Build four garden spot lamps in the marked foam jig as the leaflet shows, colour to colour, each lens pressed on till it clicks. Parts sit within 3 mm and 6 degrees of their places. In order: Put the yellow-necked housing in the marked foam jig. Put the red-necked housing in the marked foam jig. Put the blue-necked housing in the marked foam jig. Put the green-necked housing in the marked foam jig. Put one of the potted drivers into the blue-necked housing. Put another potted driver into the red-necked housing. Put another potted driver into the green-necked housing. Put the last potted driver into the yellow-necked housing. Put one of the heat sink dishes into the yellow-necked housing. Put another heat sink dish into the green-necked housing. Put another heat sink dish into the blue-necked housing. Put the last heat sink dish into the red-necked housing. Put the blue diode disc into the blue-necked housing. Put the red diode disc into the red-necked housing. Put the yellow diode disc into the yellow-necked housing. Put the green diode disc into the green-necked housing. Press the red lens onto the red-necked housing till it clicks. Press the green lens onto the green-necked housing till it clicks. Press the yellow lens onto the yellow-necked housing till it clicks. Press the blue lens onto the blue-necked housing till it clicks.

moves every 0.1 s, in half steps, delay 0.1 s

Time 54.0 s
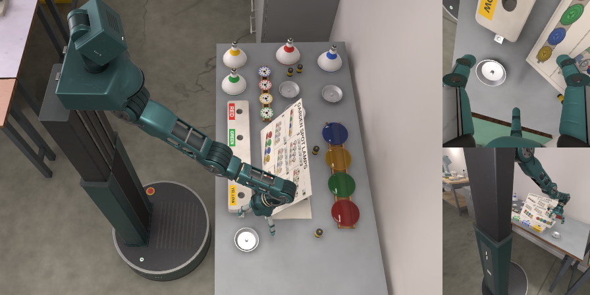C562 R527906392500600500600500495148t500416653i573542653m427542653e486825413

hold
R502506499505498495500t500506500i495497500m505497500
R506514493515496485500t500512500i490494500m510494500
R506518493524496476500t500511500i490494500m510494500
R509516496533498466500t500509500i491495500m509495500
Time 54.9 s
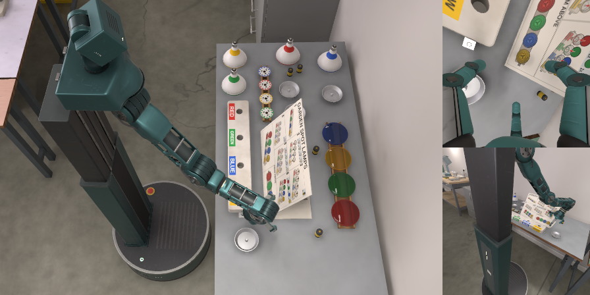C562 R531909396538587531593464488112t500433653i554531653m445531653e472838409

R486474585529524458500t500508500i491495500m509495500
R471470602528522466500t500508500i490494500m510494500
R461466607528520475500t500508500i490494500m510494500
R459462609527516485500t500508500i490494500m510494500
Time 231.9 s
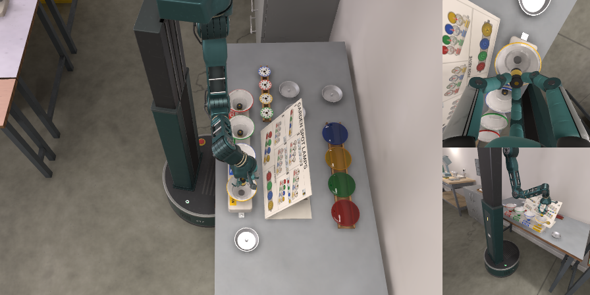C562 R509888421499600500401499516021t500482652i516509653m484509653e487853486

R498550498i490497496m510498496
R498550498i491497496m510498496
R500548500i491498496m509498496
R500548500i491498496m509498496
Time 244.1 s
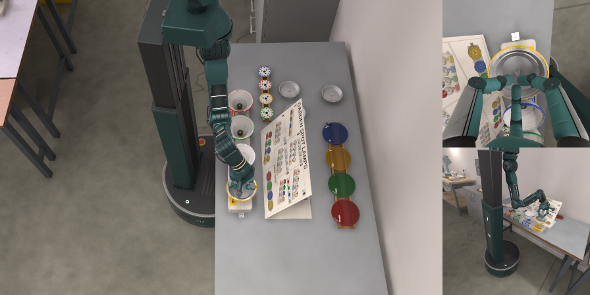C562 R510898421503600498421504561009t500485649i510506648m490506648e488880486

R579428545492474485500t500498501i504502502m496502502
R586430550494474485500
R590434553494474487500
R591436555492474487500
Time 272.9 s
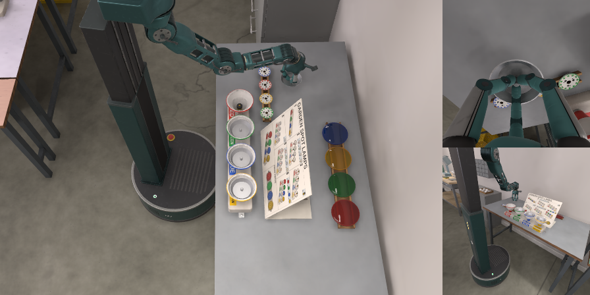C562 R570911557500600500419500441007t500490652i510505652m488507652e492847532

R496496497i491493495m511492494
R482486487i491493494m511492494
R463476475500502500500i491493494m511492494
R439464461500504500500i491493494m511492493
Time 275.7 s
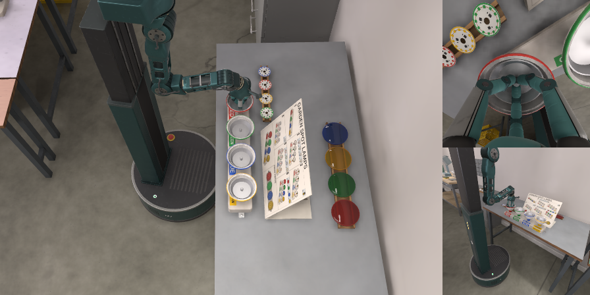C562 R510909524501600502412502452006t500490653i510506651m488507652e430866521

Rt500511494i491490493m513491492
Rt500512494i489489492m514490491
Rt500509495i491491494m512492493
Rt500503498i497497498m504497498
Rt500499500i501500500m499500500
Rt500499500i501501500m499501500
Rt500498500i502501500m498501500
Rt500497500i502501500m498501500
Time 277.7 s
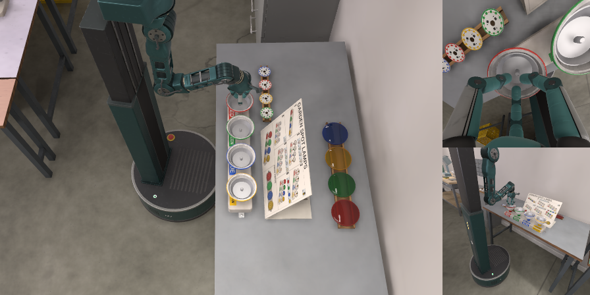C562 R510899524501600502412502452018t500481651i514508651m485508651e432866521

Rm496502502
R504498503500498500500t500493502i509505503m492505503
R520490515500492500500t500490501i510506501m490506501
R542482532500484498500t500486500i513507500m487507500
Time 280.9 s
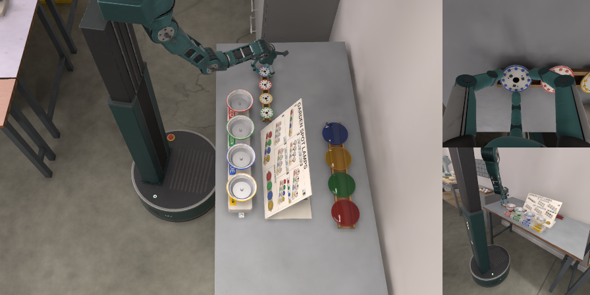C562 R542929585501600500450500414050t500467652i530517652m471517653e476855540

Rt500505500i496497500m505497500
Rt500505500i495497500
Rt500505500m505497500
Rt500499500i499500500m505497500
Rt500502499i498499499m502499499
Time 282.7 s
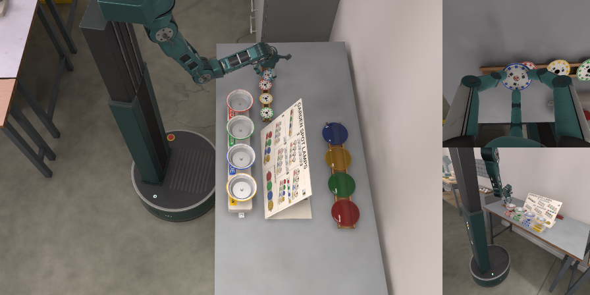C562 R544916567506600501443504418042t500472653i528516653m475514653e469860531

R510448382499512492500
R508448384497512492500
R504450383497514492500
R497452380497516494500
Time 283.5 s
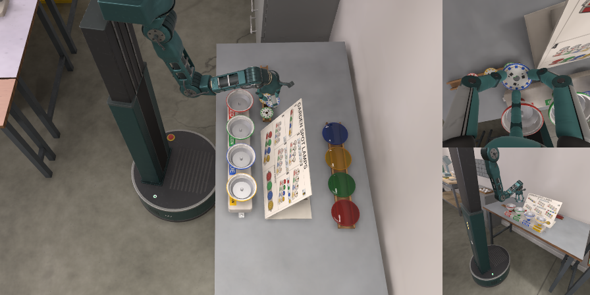C562 R543894515517598497427511432042t500472653i528516653m475514653e460863517

R450478384501526506500
R441488389503524508500
R432498392503524510500
R428508393504526513500
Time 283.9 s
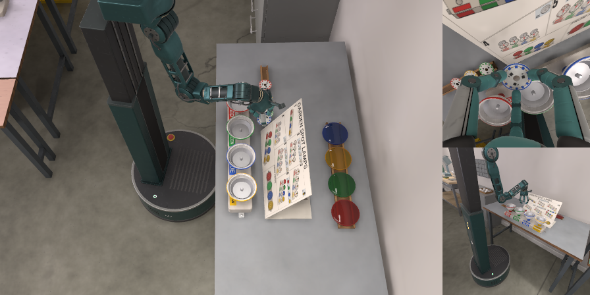C562 R531890490513599497416509447042t500472653i528516653m475514653e457864511

R426512397504526513500
R423516402504526513500
R424520409504526513500
R438524425503524510500
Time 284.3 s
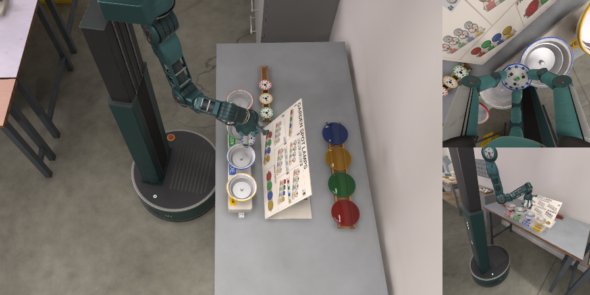C562 R513893468504600499406503465042t500472653i528516653m475514653e454864506

R460528452501518506500
R481522477499510504500
R493510493500504502500
hold
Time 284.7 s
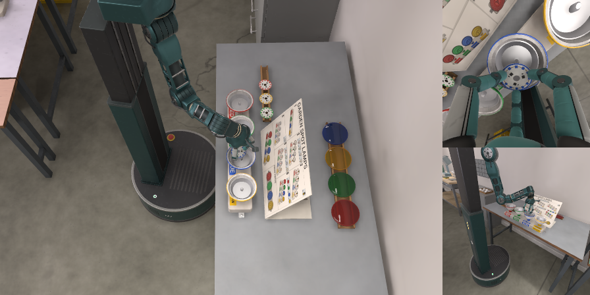C562 R506897459500600501403500476042t500472653i528516653m475514653e452864503

hold
R512512490498500500500t500511496i486492495m512493495
R521526481496500499500t500509497i488493496m510494496
R516534484t500508498i490494497m508495497
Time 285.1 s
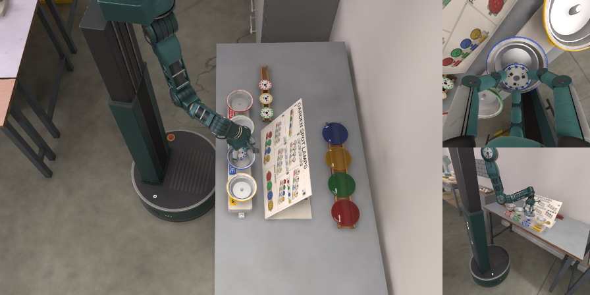C562 R507899457500600500403500476042t500472653i528516653m475514653e452863503

R509536495t500507498i491495497m507496497
R502528500t500506498i492495498m506496498
R500520502i493496498
R496510499t500505498m505497498
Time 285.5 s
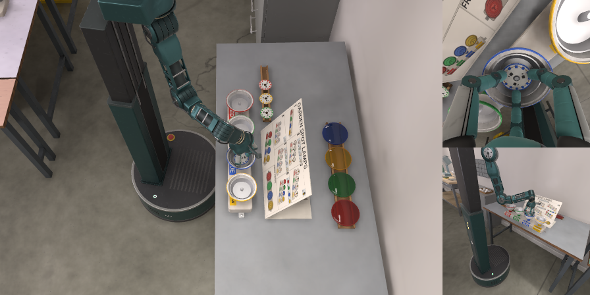C562 R509906456500600499403500476042t500472653i528516653m475514653e452863503

R494504499
Ri494496498
hold
hold
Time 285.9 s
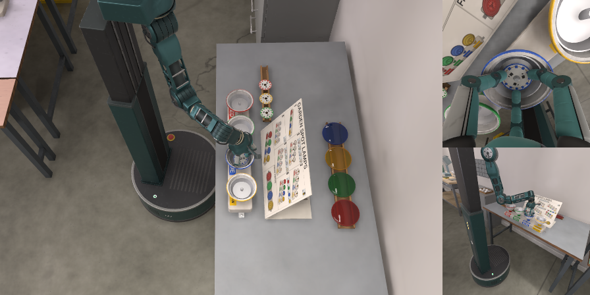C562 R508907456500600499403500476042t500472653i528516653m475514653e452863503

Rt500503499i495497498m504498498
R502500498t500499499i498499499m500500499
R505498497t500495500i502501500m496503500
R505494497t500493500i503502500m494503500
R502484498i504502500m494503500
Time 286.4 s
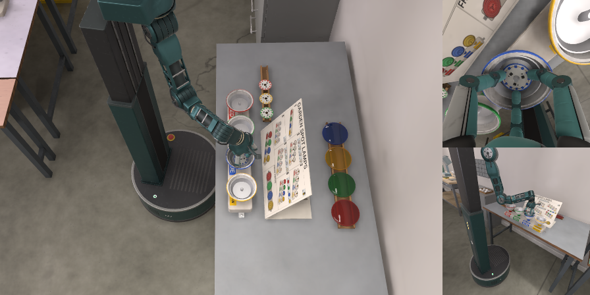C562 R508907455500600499403500476046t500469652i528516653m473515652e452863503

R502472500m497502500
R502464500
R500462500
R500466498
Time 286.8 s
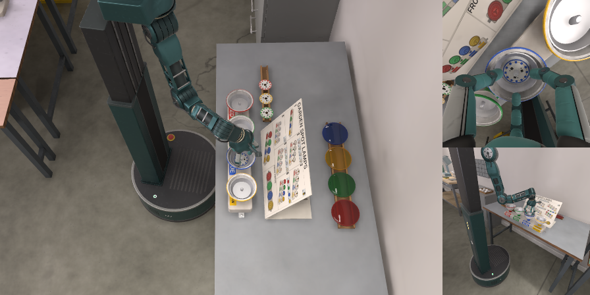C562 R509900455500600499403500476054t500464653i531518653m469518653e453863502

R500476498
R500488500
R500496500
hold
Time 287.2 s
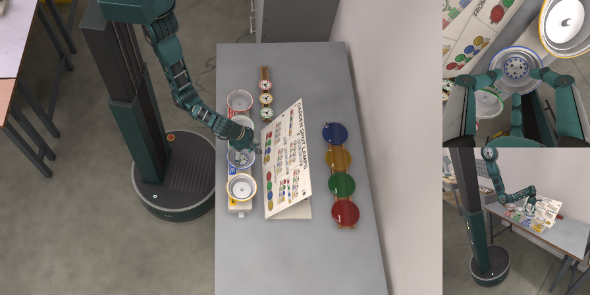C562 R509896455500600499403500476054t500464653i531518653m469518653e454862500

hold
R513492524502496500500
R527486552502490500500
R541484583502484500500
R550486604504480503500
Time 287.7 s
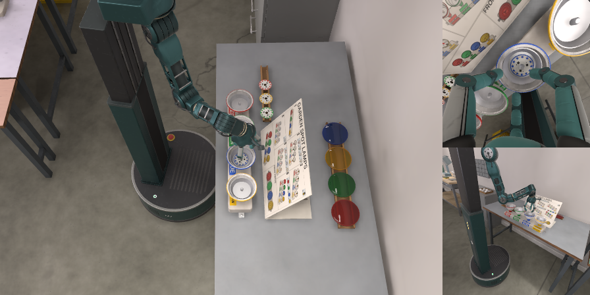C562 R512894460500600500404500472054t500464653i531518653m469518653e455863502

R555490615504478503500
R554496617504476501500
R552500616504476501500
R552504618504478501500
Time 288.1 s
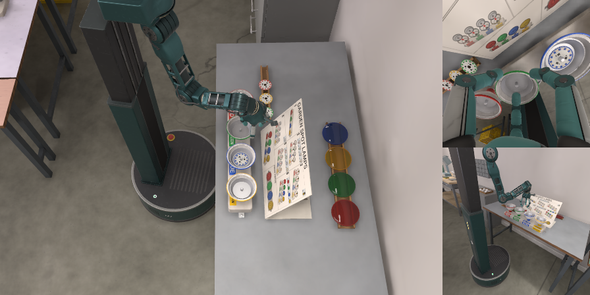C562 R523892485498600501410499457054t500464653i531518653m469518653e458863508

R550506620504478501500
R548510620504478501500
R544518619502478498500
R538524620502476498500
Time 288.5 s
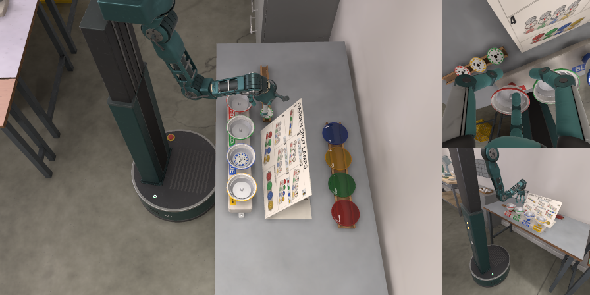C562 R534894511496600503419499442054t500464653i531518653m469518653e463862514

R528534619502476498500
R520544618503476496500
R514554617501476496500
R510560613501476496500
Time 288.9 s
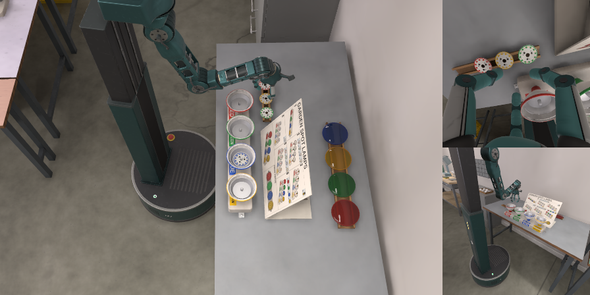C562 R540901537497600502431500428054t500464653i531518653m469518653e467862521

R505566606501476496500
R503566593499478496500
R503558563499482496500
R503544533501488496500
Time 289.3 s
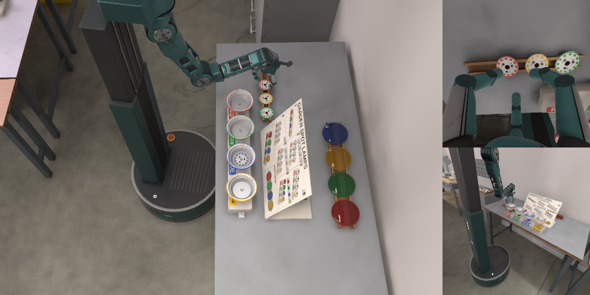C562 R542915561498600500445499417054t500464653i531518653m469518653e469860528

R501526510
hold
hold
hold
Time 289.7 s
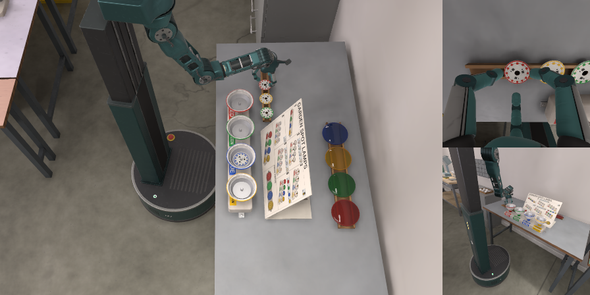C562 R542921565500600500449500414054t500464653i531518653m469518653e470860530

R498520500
R498540498
R498542498
R500532498
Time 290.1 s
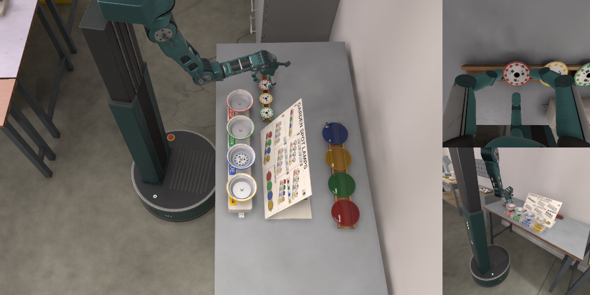C562 R542925565500600500449500414054t500464653i531518653m469518653e470860530

R500518500
hold
hold
Rt500503500i498499500m502499500
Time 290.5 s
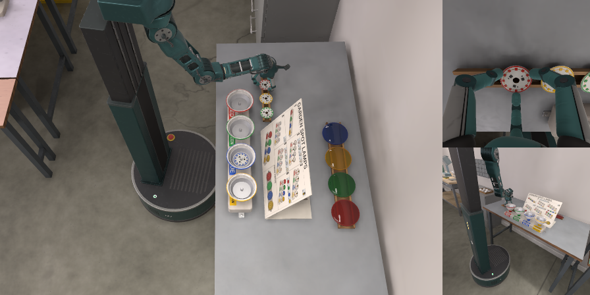C562 R542929565500600500449500414054t500464653i531518652m469518653e471859530

R498504500500500500500t500505500i496498500m504497500
Rt500505500
Rt500505500m504497500
Rt500505500i496498500m505497500
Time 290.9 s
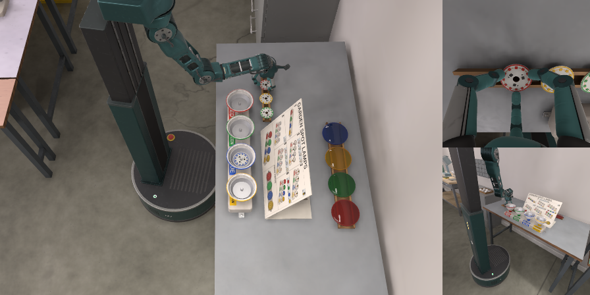C562 R542929565501600500449501414047t500468653i528516652m472516653e470860530

Rt500505500
Rt500502500i499500501m505497500
Rt500500499i501500500m505497499
Rm506497499
R500504500
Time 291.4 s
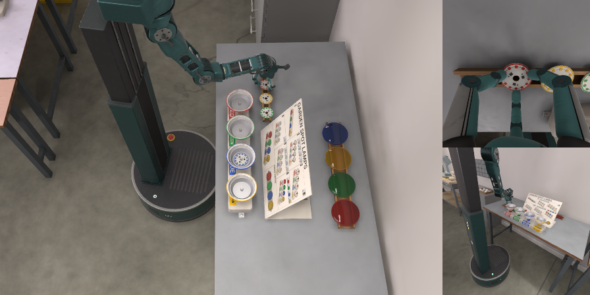C562 R542929565501600500449501414043t500471653i528516653m475515653e470860530

R500504500t500503499i497498499m503498499
Rt500507499i491495498m508496497
Rt500510497i487492496m512493495
Rt500511496i486492495m513492494
hold
R500498500
R498490500
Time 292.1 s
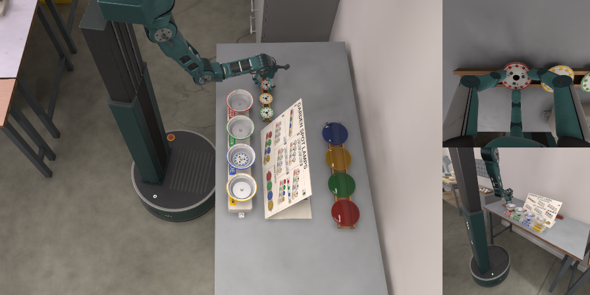C562 R542929565501600500449501414042t500471652i528516653m477514653e471860530

R498476498
R493462493500502500500
R481440479500508500500
R466418467500514502500
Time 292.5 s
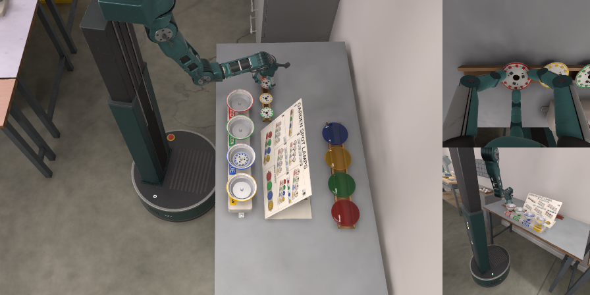C562 R541924564501600500448500414042t500471652i528516653m477513653e469860529

R454408455500516502500
R447408446500518500500
R440414439500518502500
R435422434498520502500
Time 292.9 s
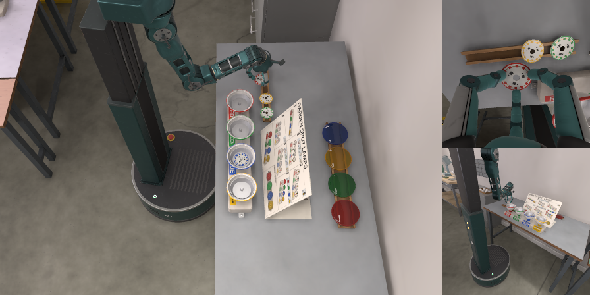C562 R532905555501600501439501421042t500471652i528516653m477513653e458864525

R428446425498520502500
R421470416498522502500
R421492416500522502500
R428510423500520502500
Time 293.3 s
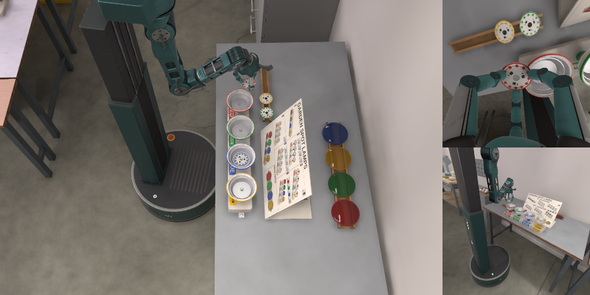C562 R516893539501600500427501431042t500471652i528516653m477513653e445866521

R449522446498516502500
R474526472498510502500
R491518489
R499508496
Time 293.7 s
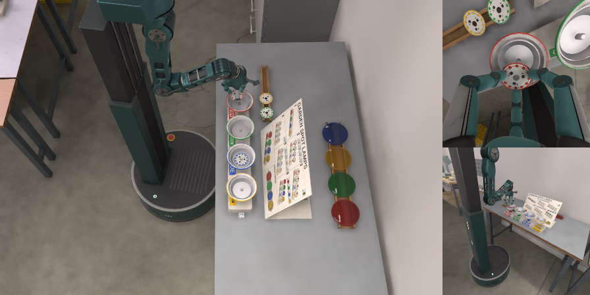C562 R505896527500600500420501441042t500471652i528516653m477513653e430866521

hold
hold
R513512494t500510497i487493496m512493495
R524526487500500498500t500508497i490494496m509495496
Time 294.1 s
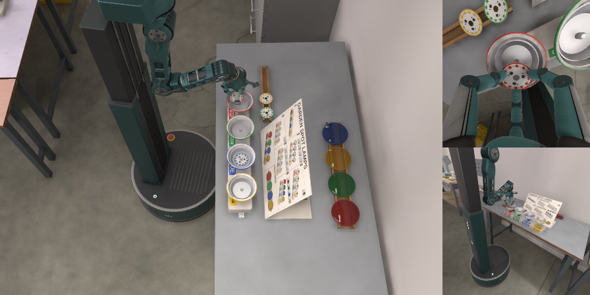C562 R504897526500600500420500441042t500471652i528516653m477513653e430866521

R520536489t500507498i491495497m508496497
R509538495t500506498i492496497m507496497
R502530498t500505499i493496498m506497498
R500520500i494496498m505497498
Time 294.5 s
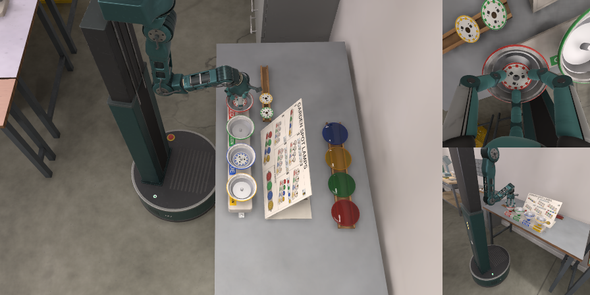C562 R508904524501600500420500441042t500471653i528516653m477514653e431866521

R498510500t500504499i494497498
R496504499
R498504500i495497498m504498498
hold
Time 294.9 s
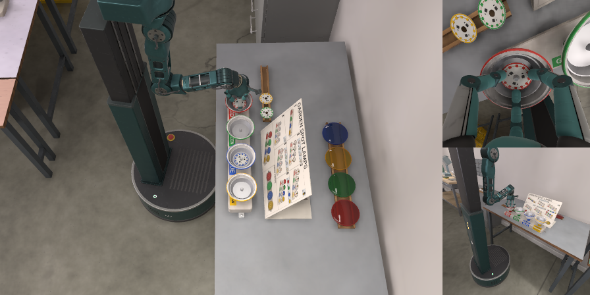C562 R508907524501600500420501441042t500471653i528516653m477513653e430865521

hold
R504502501i495497499
R506502501498500498500t500501499i497498499m501499499
R508500499t500497500i500500499m496502500
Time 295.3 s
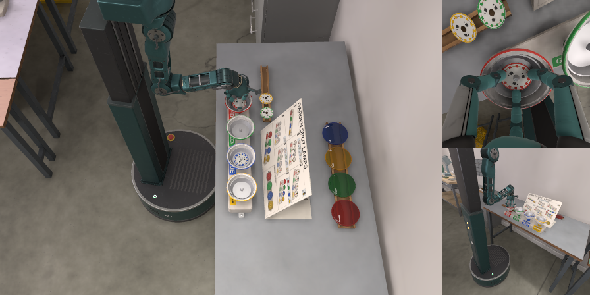C562 R508907524501600500420500441042t500471653i528516653m477514652e430866521

R508494497t500494500i503502500m494504500
R508484499t500494500m494503500
R504474501
R500464500
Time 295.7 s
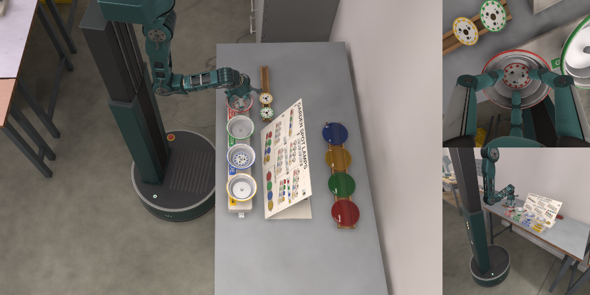C562 R509905524501600499420501441051t500466653i529517652m471517653e431866521

R500460500
R500466500
R500476500
R500486500
